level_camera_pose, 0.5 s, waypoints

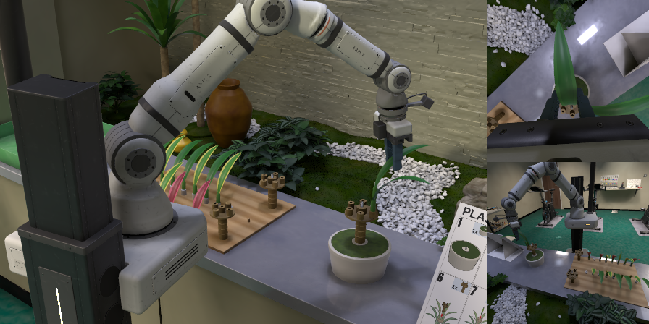R 357 704 1548, 9 100 3, 26 0 -97, 28. Base. Camera 999, -1 41 91, 100 2 0
R589676637509600503526500403028 B500500500

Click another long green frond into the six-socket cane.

R589678636509600503527500404000
